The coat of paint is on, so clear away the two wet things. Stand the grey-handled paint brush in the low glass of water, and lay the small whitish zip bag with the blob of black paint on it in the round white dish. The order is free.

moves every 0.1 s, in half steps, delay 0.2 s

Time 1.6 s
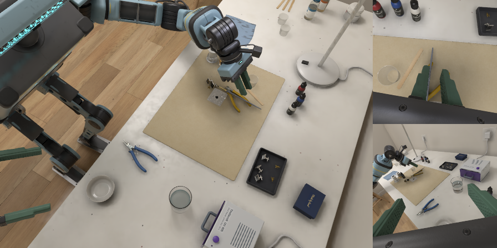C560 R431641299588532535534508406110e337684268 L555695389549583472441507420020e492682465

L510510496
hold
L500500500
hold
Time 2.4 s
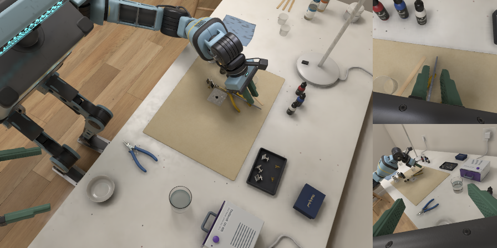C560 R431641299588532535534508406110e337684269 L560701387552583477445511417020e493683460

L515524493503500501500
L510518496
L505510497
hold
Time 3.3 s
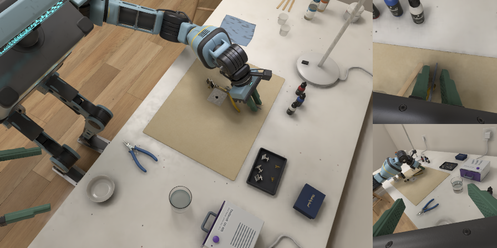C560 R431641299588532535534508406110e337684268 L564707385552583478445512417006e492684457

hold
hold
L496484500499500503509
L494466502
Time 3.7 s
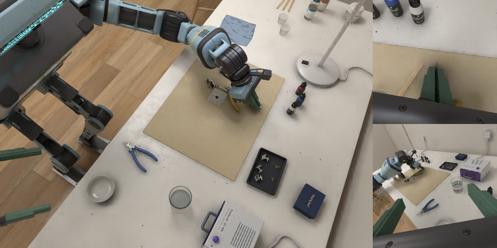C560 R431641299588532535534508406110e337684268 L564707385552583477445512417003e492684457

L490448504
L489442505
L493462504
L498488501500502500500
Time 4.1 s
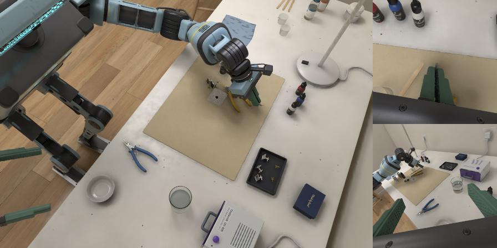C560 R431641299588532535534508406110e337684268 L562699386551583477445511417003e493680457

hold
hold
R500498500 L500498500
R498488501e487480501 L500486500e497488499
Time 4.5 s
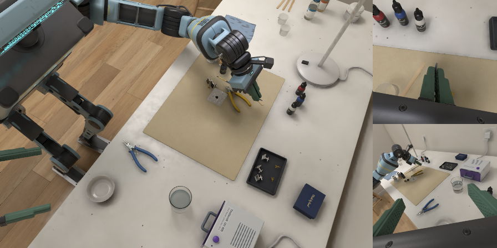C560 R431641299588532535534508406110e337684269 L562696386551583477445511418004e493679458

R497472502e473454503 L500470500e496466500
R496456500499500498500e471438502 L497454499499500498500e495448503
R498450501e478434502 L498448501e494444502
R500452500e485438502 L501452502e493444500
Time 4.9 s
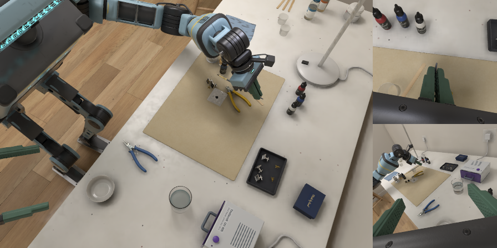C560 R430635299588531535534508406110e333676269 L562689386551583477445511418004e493672458

R502456499e488444503 L502458499e493446500
R502462499e488450503 L500462500e494452499
R502468499e488454503 L500468500e494456499
R503480498501500502500e484460505 L500482500e493464500
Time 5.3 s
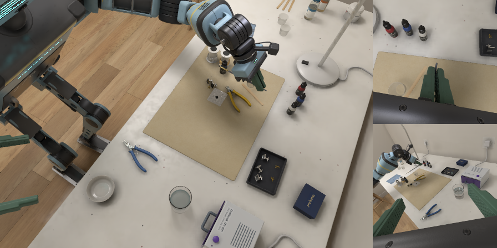C560 R431626299588531535534508406110e330663269 L562680386551583476445511417004e491660458

Re489478505 Le498480501
L500502500501500502500
L500504500
hold
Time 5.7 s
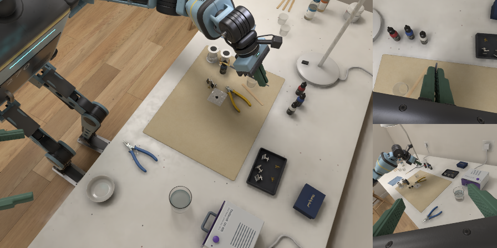C560 R431622299588532535534509406110e327658270 L562677386551583477445511418003e490656458

hold
L487494473492504495500
L472488442484510494500
L461484416479516492500
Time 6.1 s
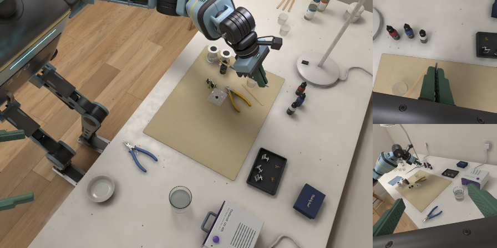C560 R431622299588532535534508406110e327658270 L561676384551582474444510418003e490656457

L455478400475518490500
L454478394474520488500
L456478393474520488500
L456476393474520488500
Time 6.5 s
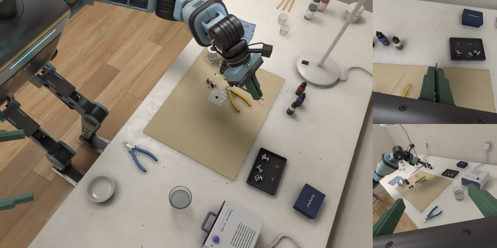C560 R431622299588532535534508406110e327658270 L551672363552572454434500425004e489660453

L456474393473520487500
L454476394473518487500
L455476396473518487500
L453476397471520488500
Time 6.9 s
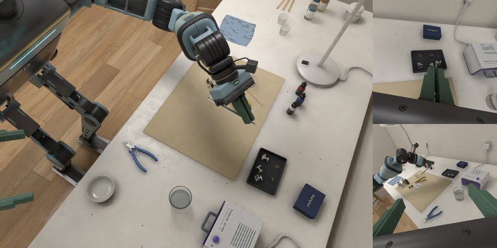C560 R431622299588532535534508406110e327658270 L542667342550558435424493435004e487664443

L450476399470520486500
L446474401471518485500
L444474401471518485500
L440474403471518485500
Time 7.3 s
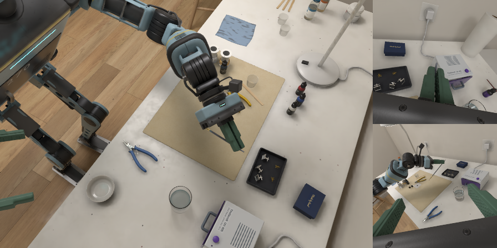C560 R431622299588532535534508406110e327658270 L531662320544536418415488449004e482668432

L436476408469518484500
L432476413469518484500
L431478418471516485500
L442482435478512488500
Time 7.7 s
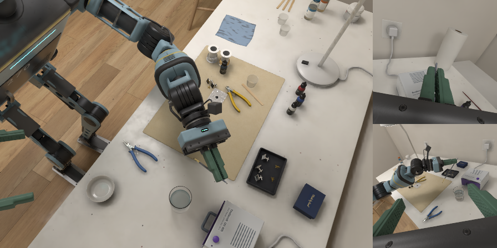C560 R431622299588532535534508406110e327658270 L518656298535512407407488464004e475671419

L458488456483510492500
L477492479
hold
L498500501500500500500
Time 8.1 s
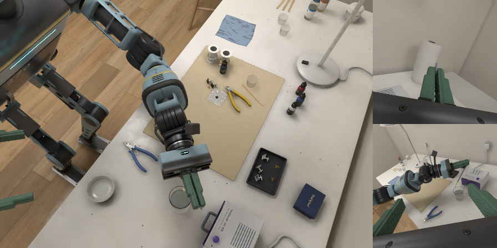C560 R431622299588532535534508406110e327658270 L506653286526495404404491474004e470671411

hold
hold
L501528502
L499556506
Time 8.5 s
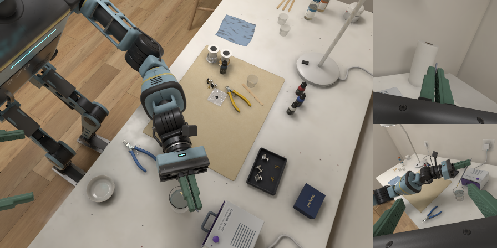C560 R431622299588532535534508406110e327658270 L506653286526494404404491474003e470671411

L500570507
L497566507
L497558507502500499500
L498546504
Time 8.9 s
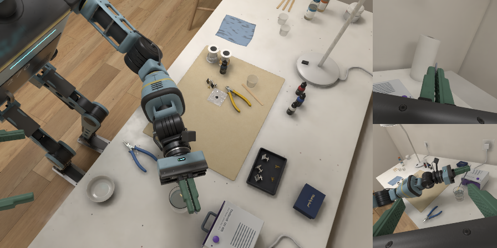C560 R431622299588532535534508406110e327658270 L506666287527494404404491474004e468678413

L499534503
L499524503500500500524
hold
L500502500
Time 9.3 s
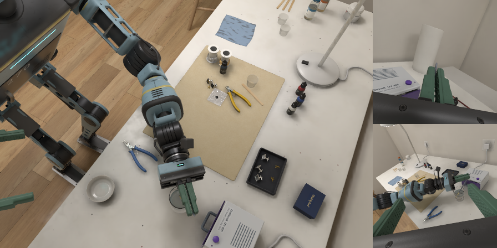C560 R431622299588532535534508406110e327658270 L505674288527495404404491474010e466681414

hold
hold
hold
L492488521
L487476546501502502500
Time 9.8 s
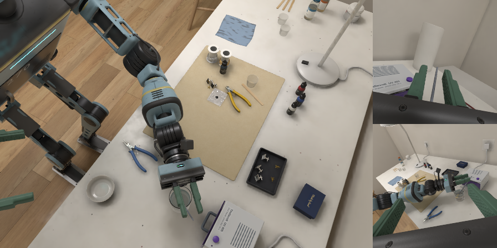C560 R431622299588532535534508406110e327658270 L505674288527495404404492474027e466681414

L503480567506498506500e500550552
L519492578512494507500e498546553
L537512583519488511500e507532555
L552526588526484514500
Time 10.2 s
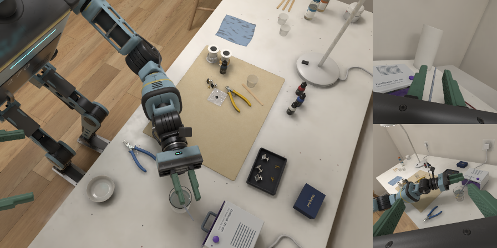C560 R431622299588532535534508406110e327658270 L506671302529500404405490472027e466691425

L550534594527484516500
L544534598528482518500e522506564
L534532602527482516500e523500566
L529532605527482516500e519500566
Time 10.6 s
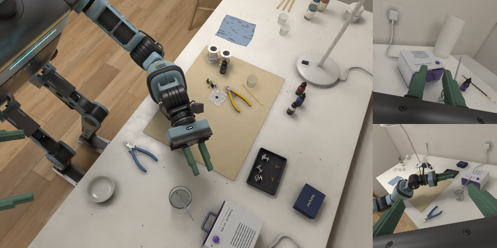C560 R431622299588532535534508406110e328658270 L516677322539523411411486457028e470694438

L520532606527482516500
L513530606526482514500
L509530608526482514500
L505530608525482513500
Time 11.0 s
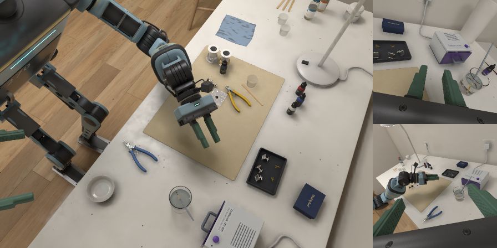C560 R431622299588532535534508406110e328658270 L521684346547545424419486443028e473695453

L502530608523482514500
L501528609523484514500
L501528609522484512500
L501528609522484512500
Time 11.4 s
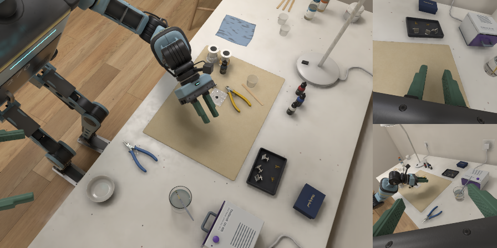C560 R431622299588532535534508406110e328658270 L522690371551562440429490430028e474694467

L502528608521484510500
L505526604520484509500
L503522583515488509500
L503516557512492507500
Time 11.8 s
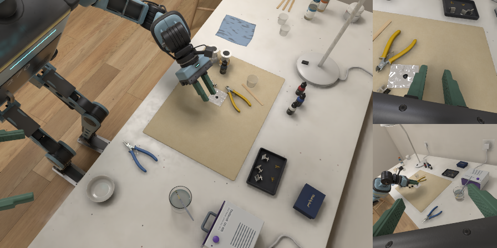C560 R431622299588532535534508406110e328658270 L522696392552573455438496422028e472692483

L504508528
hold
hold
hold
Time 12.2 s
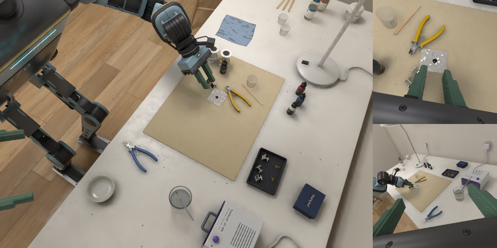C560 R431622299588532535534508406110e328658270 L523698402551577463442500419027e471690487

L500500500
L502504499500498500491
L510522494
L519538488
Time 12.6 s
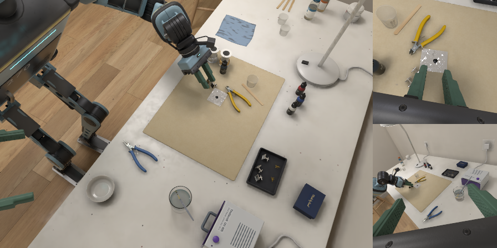C560 R431622299588532535534508406110e328658270 L523698402552577463442500418021e471690487

L519540488
L515532490
L512524492
L508518495
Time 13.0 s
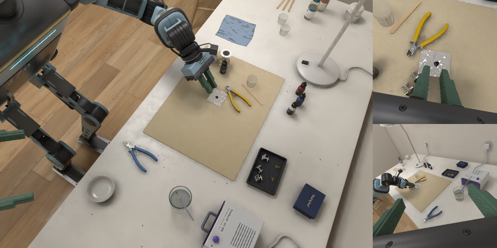C560 R431622299588532535534508406110e328658270 L527706400551577463442500418018e470693485

L504510495
L502508499
hold
L502508499501500502491
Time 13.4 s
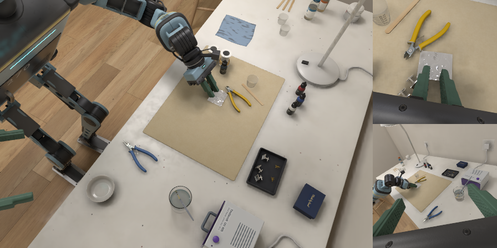C560 R431622299588532535534508406110e328658270 L528708399552577463442500418019e470693485

L502508499501500502491
L500508500501500502494
L500508500501500502495
hold
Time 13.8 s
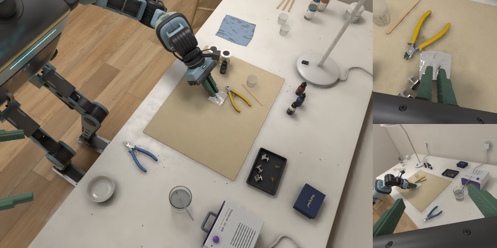C560 R431622299588532535534508406110e328658270 L528708399552577463442500418004e470693485

L499508498
hold
hold
hold
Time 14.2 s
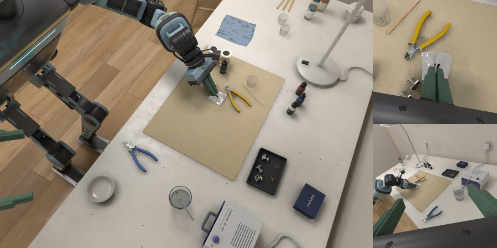C560 R431622299588532535534508406110e328658270 L528708399552577463443500418002e470693484

hold
hold
hold
hold
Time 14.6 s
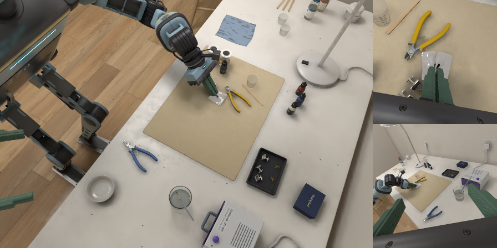C560 R431622299588532535534508406110e328658270 L528708399552577463443500418002e470693484

hold
hold
hold
hold
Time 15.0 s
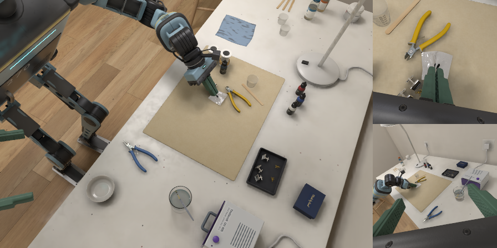C560 R431622299588532535534508406110e328658270 L528708399552577463443500418002e470693484

hold
hold
hold
hold
